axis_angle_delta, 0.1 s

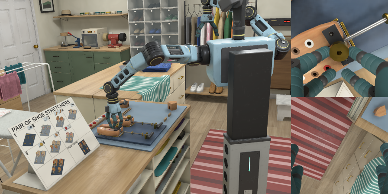R 468 62 1375, 0 0 -100, 0 100 0, 112, tips 19 -66 131, 19 66 131, -19 66 131, -19 -66 131. L 28 698 965, 0 0 -100, -84 -54 0, 22, tips 19 18 131, 19 -20 131, -19 -13 130, -19 11 129. Base. Camera -1479 617 1605, 95 -6 -31, -8 -100 -5

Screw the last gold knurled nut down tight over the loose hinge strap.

right position: 0.0 0.1 0.0; rotation: 0.41 -0.90 0.14 0.1
left position: 0.2 0.1 -0.1; rotation: -0.01 -0.03 -1.00 4.1; gripper: 0.8; thumb: 0.0 -0.3 -0.1; index: 0.0 0.3 -0.1; middle: 0.0 -0.3 0.0; ring: 0.0 0.4 0.1
base: 0.0 0.0 0.0
